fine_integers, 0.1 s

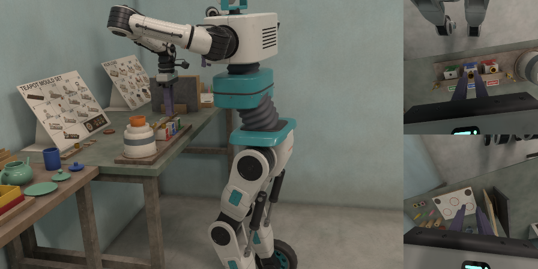R 406 -420 235, 20 -5 -98, 26 97 0, 31. L 326 109 109, 1 0 -100, -18 98 0, 19. Base. Camera -534 1506 496, 44 -85 -29, -90 -44 -6
40630,-41995,23450,3813,29051,-368,3108,32634,10858,10862,-2753,31202,60,1877,0,0,0

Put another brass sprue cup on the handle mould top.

40616,-42006,23480,3817,29049,-360,3108,32645,10900,10845,-2748,31238,-1,0,0,0,1
